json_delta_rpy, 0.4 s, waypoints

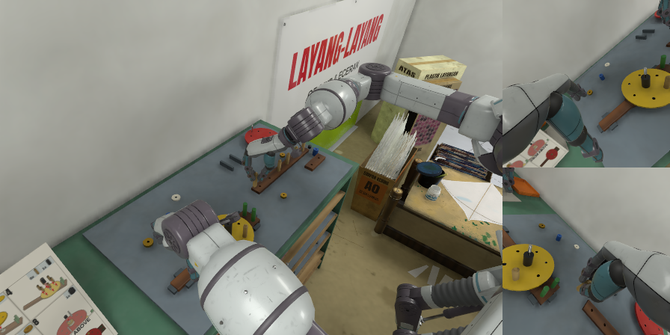R 762 29 987, 4 0 -100, 99 10 4, 4, tips 21 45 153, 33 67 154, 9 72 155. L 812 420 1002, -1 0 -100, -90 44 1, 119, tips 21 14 152, 34 -129 154, 9 -130 155. Base. Camera 499 808 1677, 27 -73 -63, -92 -39 7

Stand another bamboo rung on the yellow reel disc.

{"right": {"position": {"x": 2.1, "y": 93.2, "z": -18.0}, "rotation": {"roll": 0.1, "pitch": -0.3, "yaw": 0.0}, "grip": 0.00, "thumb": {"thumb_x": 0.1, "thumb_y": 5.6, "thumb_z": -1.4}, "index": {"index_x": -0.7, "index_y": -2.8, "index_z": -0.9}, "middle": {"middle_x": -0.3, "middle_y": -4.4, "middle_z": -2.3}}, "left": {"position": {"x": -0.1, "y": 0.1, "z": 0.3}, "rotation": {"roll": 0.0, "pitch": -0.1, "yaw": 0.0}, "thumb": {"thumb_x": -0.1, "thumb_y": 0.0, "thumb_z": 0.0}, "index": {"index_x": -0.6, "index_y": -0.7, "index_z": -0.1}, "middle": {"middle_x": -0.1, "middle_y": -0.2, "middle_z": 0.0}}, "base": {"forward": -0.2, "left": 0.0, "turn_left": 0.0}}
